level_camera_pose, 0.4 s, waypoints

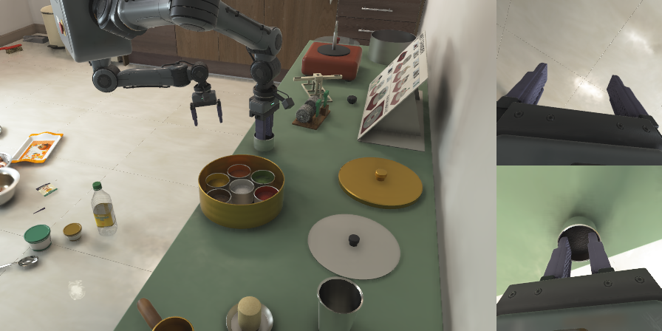R 49 632 1101, 0 100 0, -55 0 -84, 29. L -167 816 1533, 12 99 -11, -99 11 -6, 94. Base. Camera 1352, 0 56 83, 100 0 0
R512658525500600500445500416029 L458704633512599489401511494094 B500500500

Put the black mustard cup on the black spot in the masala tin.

R512657525500600500445500416033
